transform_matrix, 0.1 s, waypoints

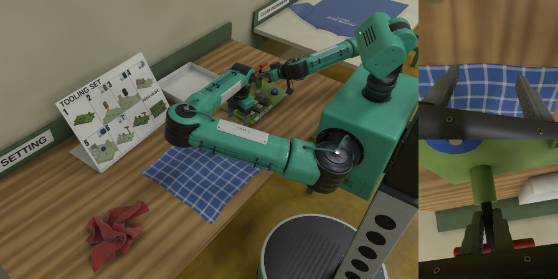R 594 -331 80, 86 -10 -51, 11 99 1, 13. L 486 34 112, 1 0 -100, -97 23 -1, 73. Base. Camera -62 946 1023, 43 -58 -69, -80 -60 -1
right matrix: -0.502 0.115 0.857 0.594 0.064 0.993 -0.096 -0.331 -0.862 0.007 -0.506 0.080; gripper: 0.013
left matrix: -0.233 -0.972 0.012 0.486 -0.972 0.233 -0.003 0.034 0.001 -0.012 -1.000 0.112; gripper: 0.073
base: 0.000 0.000 0.000

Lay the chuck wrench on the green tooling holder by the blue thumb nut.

right matrix: -0.508 0.105 0.855 0.593 0.061 0.994 -0.087 -0.330 -0.859 0.008 -0.512 0.077; gripper: 0.000
left matrix: -0.233 -0.972 0.012 0.486 -0.972 0.233 -0.004 0.034 0.001 -0.012 -1.000 0.112
base: 0.000 0.001 0.000
